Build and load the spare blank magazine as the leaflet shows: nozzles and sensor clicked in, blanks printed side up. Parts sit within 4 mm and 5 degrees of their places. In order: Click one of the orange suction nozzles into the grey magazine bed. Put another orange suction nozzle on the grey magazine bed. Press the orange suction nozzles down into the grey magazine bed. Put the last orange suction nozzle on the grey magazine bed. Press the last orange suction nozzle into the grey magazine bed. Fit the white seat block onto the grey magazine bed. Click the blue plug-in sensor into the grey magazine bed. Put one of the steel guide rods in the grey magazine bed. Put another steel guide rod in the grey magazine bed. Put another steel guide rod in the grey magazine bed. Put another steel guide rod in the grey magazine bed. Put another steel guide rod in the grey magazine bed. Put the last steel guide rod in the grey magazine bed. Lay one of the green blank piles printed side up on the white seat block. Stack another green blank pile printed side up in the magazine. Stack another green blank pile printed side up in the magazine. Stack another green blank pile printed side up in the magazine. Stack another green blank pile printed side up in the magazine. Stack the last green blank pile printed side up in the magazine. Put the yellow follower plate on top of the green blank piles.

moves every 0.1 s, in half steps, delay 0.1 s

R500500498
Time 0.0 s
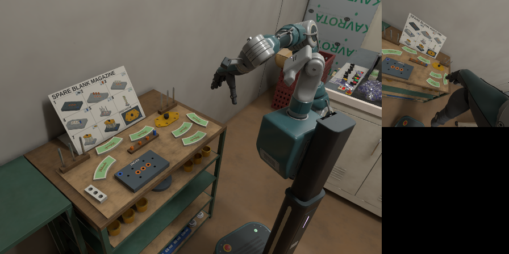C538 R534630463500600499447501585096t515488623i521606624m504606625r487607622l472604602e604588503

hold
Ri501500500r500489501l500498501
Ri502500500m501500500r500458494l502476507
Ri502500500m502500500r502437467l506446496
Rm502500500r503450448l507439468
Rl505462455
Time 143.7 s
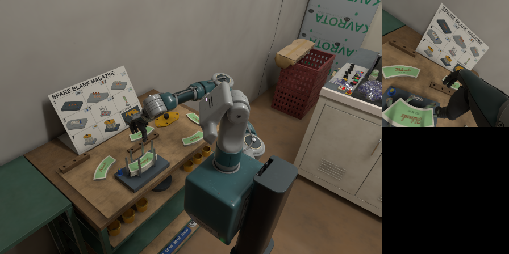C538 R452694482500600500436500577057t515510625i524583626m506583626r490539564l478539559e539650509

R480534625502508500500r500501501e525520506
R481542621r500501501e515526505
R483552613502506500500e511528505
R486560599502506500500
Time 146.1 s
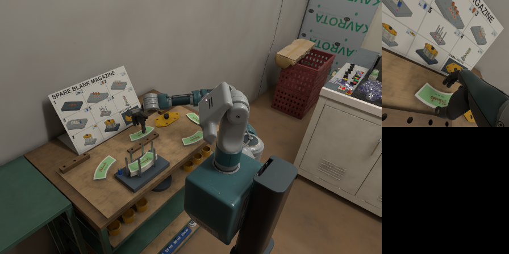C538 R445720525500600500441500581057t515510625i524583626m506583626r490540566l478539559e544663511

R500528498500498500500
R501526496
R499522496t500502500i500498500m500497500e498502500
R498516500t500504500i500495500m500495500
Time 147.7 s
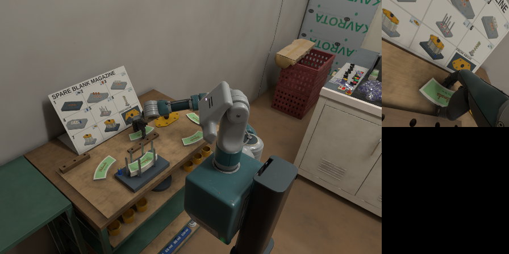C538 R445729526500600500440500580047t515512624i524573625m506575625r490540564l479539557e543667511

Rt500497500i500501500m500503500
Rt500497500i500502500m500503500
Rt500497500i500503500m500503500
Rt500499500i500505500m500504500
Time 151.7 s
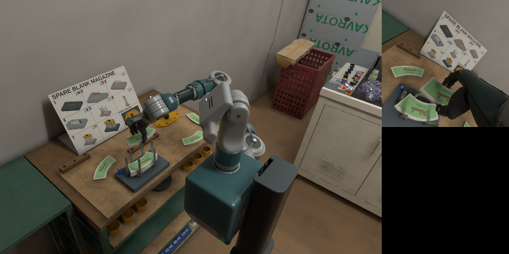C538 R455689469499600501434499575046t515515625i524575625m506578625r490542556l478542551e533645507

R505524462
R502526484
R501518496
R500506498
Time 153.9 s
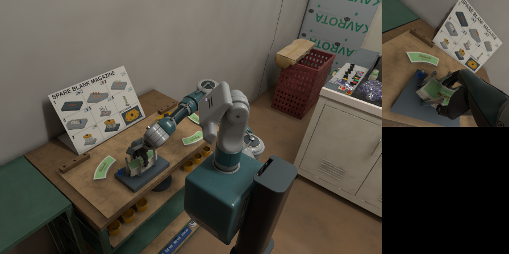C538 R456713461502600501433501574046t513515624i524575625m506578625r490543556l478542551e524655506

hold
hold
hold
Rt501509499i499495499m500495499
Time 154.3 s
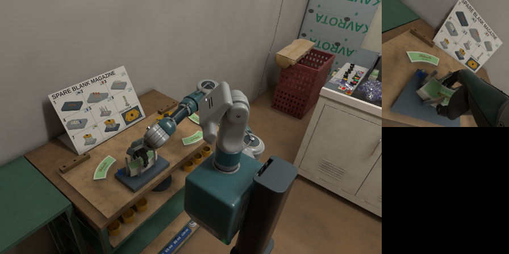C538 R456714461502600501433500574046t514515624i524575625m506578625r490543556l478542551e524655506

Rt500503500i500498500m500498500
Rt500499500i500501500m500501500
Rt500499500i500502500m500502500
Rt500499500i500502500m500502500
R498494498t500498500i500503500m500503500
R498474498t500496500i500504500m500504500
R501450496m500503500
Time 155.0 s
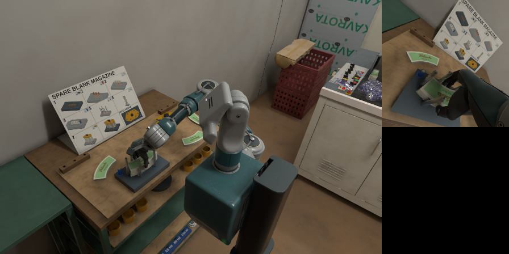C538 R456713461502600501433501574051t514513624i524578625m506580625r490543556l478542551e524655506

R501416496t500499500i500504500r500499502l500499501
R504396501500502500500t500499500i500504500m500502500r500497504l500499503e517444496
R526406522500504500500t501499500r500498506l501497504
R551438548500504500500i500502500r500500504l501499505
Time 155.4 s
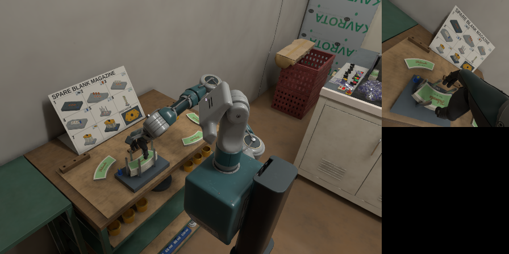C538 R456698461502600501433500575058t514510624i524583625m506583625r490542558l478541552e526647505

R575480575500506500500r500500503
R587512587500508500500r500500502l500500503
R590530590500508500500r500500502e646540517
R589536588500508500500r500500502l500500502e653542504
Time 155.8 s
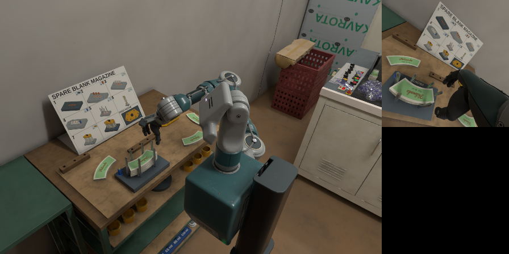C538 R470692476502600501437500577060t515509624i524585625m506585625r490541563l479539557e548648510

R589538586500508500500r500500502e651542487
R589542586500506500500
R589544588500506500500r500499501l500500501
R587548585500508500500
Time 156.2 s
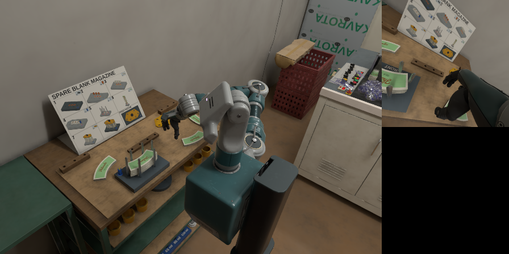C538 R488700495501600500441500581060t515509624i524585625m506585625r490541565l479539559e579657508

R582548582502508502500
R575548575502508502500
R562548561
R547546546500504500500
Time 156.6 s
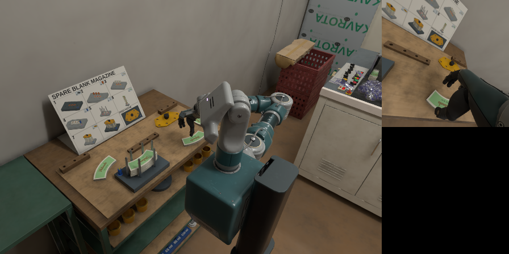C538 R505710513500600500445500584060t515509624i524585625m506585625r490540566l478539560e603664497

R527538527
R510530509
R502518500
hold
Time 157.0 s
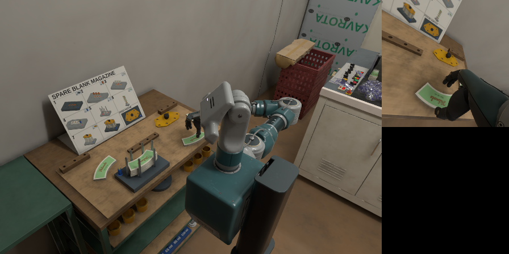C538 R512718520500600500447500585060t515509624i524585625m506585625r490540566l478539560e609665493

hold
R499498496
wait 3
R501510496
R501524494
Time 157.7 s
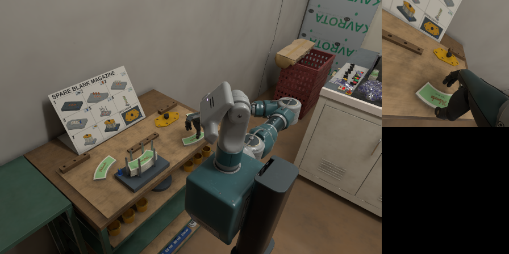C538 R512719520500600500447500585060t515509624i524585625m506585625r490540566l478539560e609665493

R501534494500502498500
R501536494t500503500i500497500m500497500
R501532496t500505500i500495500m500495500
R501526496t500505500m500495500
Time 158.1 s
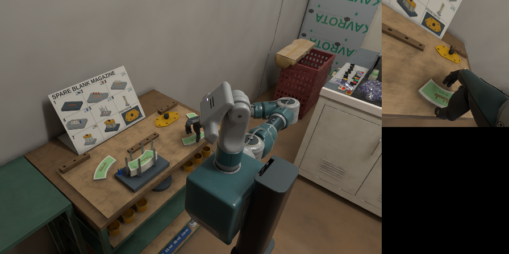C538 R512726519501600500447500585060t515509624i524584625m506584625r490540566l478539560e608665494

R500516498t500505500i500495500m500495500
Rt500504500i500495500m500495500
Rt500499500i500495500m500495500
Ri500495500m500500499
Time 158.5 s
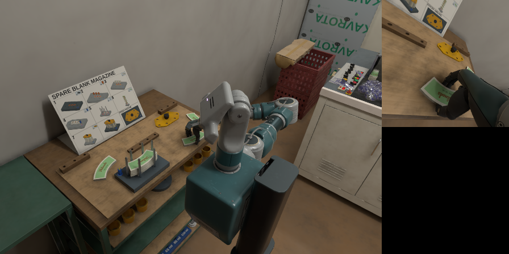C538 R512730519501600500447500585049t515514624i524578626m506579626r490540566l478539560e608665494

Rt500503500i500499500m500499500
Rt500510499i500499499m500498499r500501498l501500498
Rt501515498i499497499m500494499r500500497
Rt501513498i499495499l501500497
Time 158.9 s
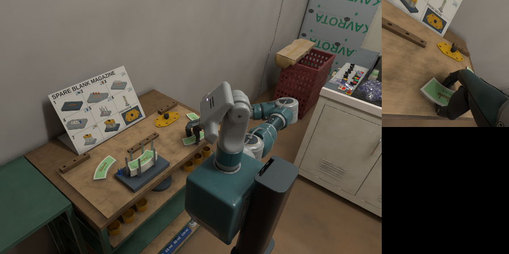C538 R512730519501600500447500585047t515515624i524576625m506578625r490540565l479539559e608666494

Ri499494500m500493499r500500497
Rt500511499r500500497l500500497
R501488496
R501472496i500494499r500500497l500500498
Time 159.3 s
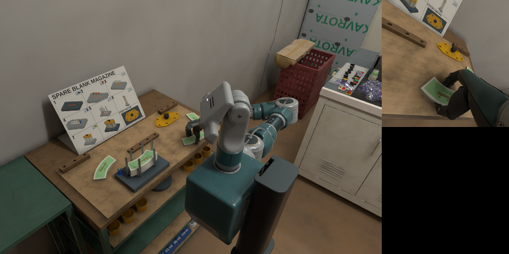C538 R512730519501600500447500585046t515516624i524576626m507578625r491540562l479539556e608665494

R494450492l500501498
R484430482r499501497l500501498
R467420464500496500500
R447422443500494500500l500501498
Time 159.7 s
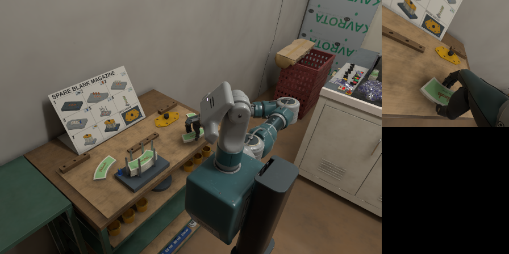C538 R511720518501600500447500585046t515515624i524576625m507577626r490540559l479540553e608665494

R430428427500494500500r500501499e431484544
R422434421500494500500e410474551
R420440418500494500500e396466550
R421446414500492500500r500501499l500501499e386462542
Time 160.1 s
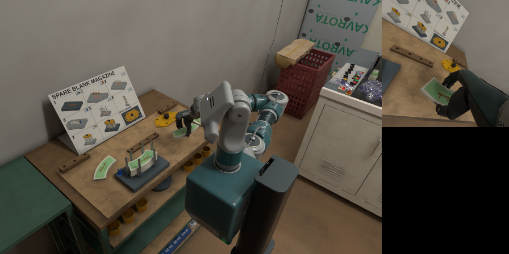C538 R498705505500600500444500583046t515515624i524576625m507577626r490541557l478541551e593662503

R419450412500492500500e379458534
R418454412500492500500e368454521
R416458411500492500500e366454511
R416464411500492500500e365458498
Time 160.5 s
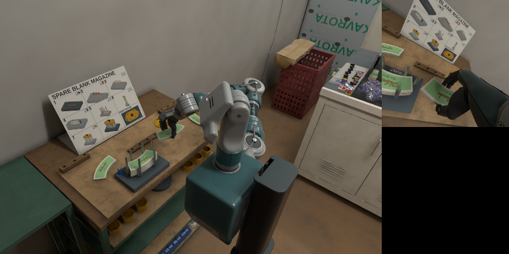C538 R481695487500600500440500580046t515515624i524576625m507577626r490542556l478542551e567653511

R418470412500492500500e372462487
R421480416500494500500e380470479
R432494427500494500500e399480475
R446512441500494502500
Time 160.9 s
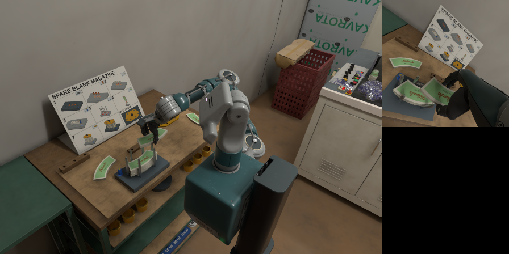C538 R464689469501600501435500576046t515515624i524576625m507577626r490542556l478542551e539644508

R466524461
R486528482
R497522493500500500500t501512498r500501500
hold
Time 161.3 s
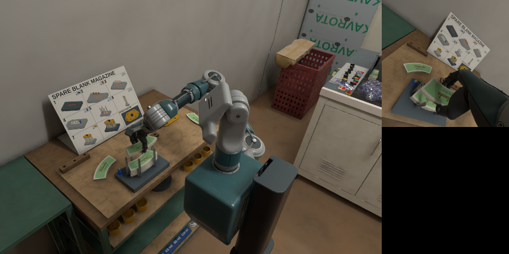C538 R456693460500600500434500575046t515515624i524576625m507577626r490542556l478542551e527644505

R499502496
hold
R500500498
hold
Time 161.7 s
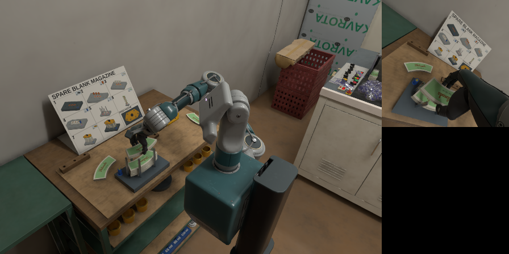C538 R456694460500600500434500575046t515515624i524576625m507577626r490543556l478542551e526645505

hold
hold
R500504498502498498500
R500510500505496497500
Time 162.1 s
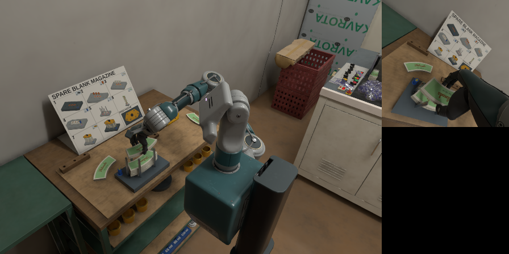C538 R456694460500600500433500575046t515515624i524576625m507577626r490543556l478542551e527645505

R498518498
R498526498
R500536498
R500544498
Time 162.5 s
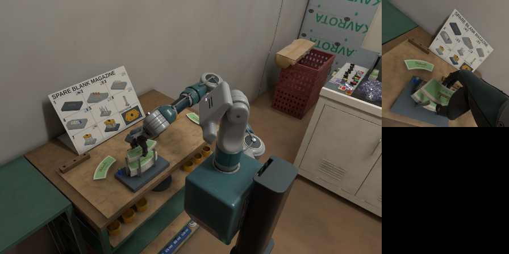C538 R456699461502600502432500573046t515515624i524576625m507577626r490543556l478542551e526647505

R501550496
R501548496e496520501
R500536498
R500518498
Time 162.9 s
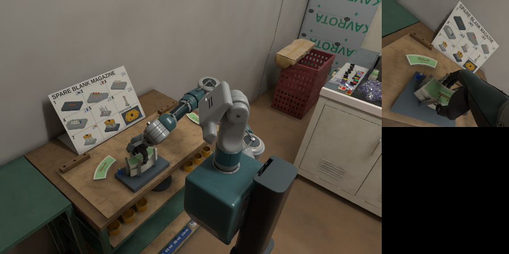C538 R456709461502600502432500574046t515515624i524576625m507577626r490543556l478542551e525652506

R500508498
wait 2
Rt501509499i499496499m499495498
R500498498t500503500i500499500m500498500
Rt500499500i500501500m500501500
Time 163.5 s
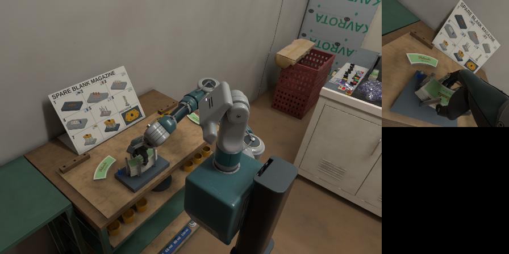C538 R456711461502600502432500573046t515515624i524576625m506577625r490543556l478542551e524653506

Rt500499500i500501500m500502500
Rt500498500i500502500m500502500
R499494496t500498500i500503500m500502500
R499474496t500496500i500504500m500504500
R500450498t500498500i500505500r500498502l500499501
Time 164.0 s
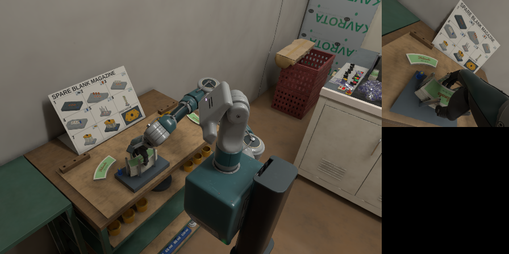C538 R455709461502600502432499574054t515511624i524580625m506581626r490543556l478542551e524652506

R505416503500502500500i500503500r500499504l501498505
R511398515500508500500t500499500i500503500m500502500r500497505l500498504
R534416551500526500500t500498500i500503500m500502500r500499506l501498504e552460508
R554450588500544500500i500502500l500499505e578474516
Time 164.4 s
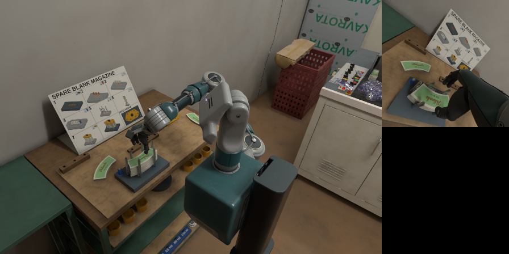C538 R457692463501600502435499576058t515510624i524583625m507584625r490540561l478540555e527646506

R567482612500552500500r500501503e595478515
R570500614500554500500r500500502e593496515
R569512612500556500500r500500502e583512513
R567520612500556500500
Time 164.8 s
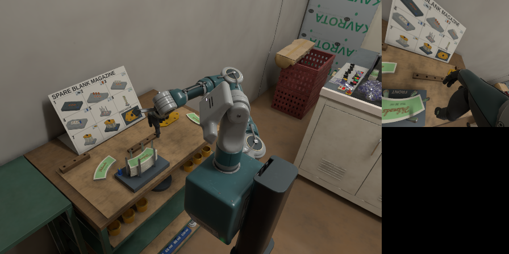C538 R471689487502600501468500595061t515508624i524585625m507585625r490540565l478539559e545642509

R567524612502554500500
R569528612502554500500l501500500
R569530612502554500500e559530501
R567532612502554500500e554520498
